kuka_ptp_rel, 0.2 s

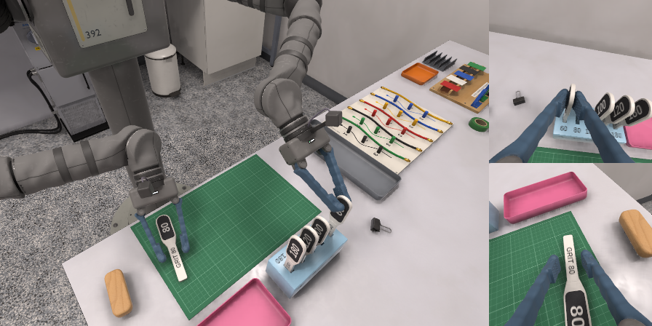R joints 56 35 -89 114 44 -109 -48, 566 -148 22, 72 -18 -67, -24 -97 0, 38. L joints 86 33 -101 92 44 -67 -77, 762 147 169, 84 -1 -54, -1 -100 0, 7. Camera 873 -235 650, -49 46 -74, 65 76 5

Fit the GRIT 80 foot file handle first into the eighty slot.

R: PTP_REL {A1 -0.16, A2 -0.15, A3 -0.10, A4 -0.23, A5 -0.26, A6 0.14, A7 0.04}
L: PTP_REL {A1 -0.33, A2 -0.08, A3 -0.05, A4 -0.34, A5 -0.44, A6 0.34, A7 0.03}
L: GRIP(0.0)
